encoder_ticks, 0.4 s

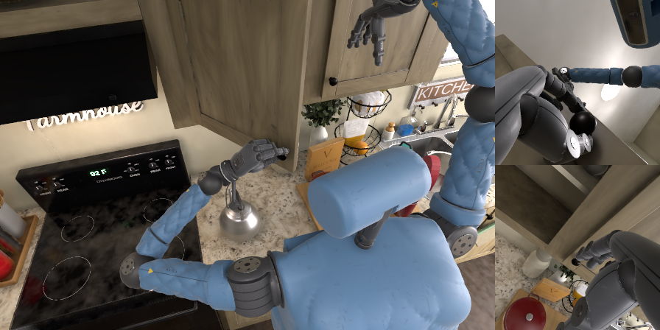R joints 161 17 -109 51 -60 104 -147, 396 -168 858, 0 0 -100, 100 -1 0, 96, tips 17 -13 122, 29 106 124, 6 107 125, -18 107 121. L joints 57 62 -42 132 22 28 60, 307 88 651, 16 -98 -8, 31 13 -94, 9, tips 17 -28 123, 25 -64 125, 6 -45 64, -13 -42 57. Torso joints 611. Camera -242 294 1176, 70 -14 -70, -25 -97 -5
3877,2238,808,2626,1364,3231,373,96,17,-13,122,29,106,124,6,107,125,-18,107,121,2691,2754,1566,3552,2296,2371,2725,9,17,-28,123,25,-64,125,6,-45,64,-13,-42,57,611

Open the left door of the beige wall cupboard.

3877,2237,807,2626,1364,3231,373,96,17,-13,122,29,106,124,6,107,125,-18,107,121,2495,2975,1709,3558,2450,2644,2647,0,20,-55,113,23,-33,111,6,-45,64,-13,-42,57,611
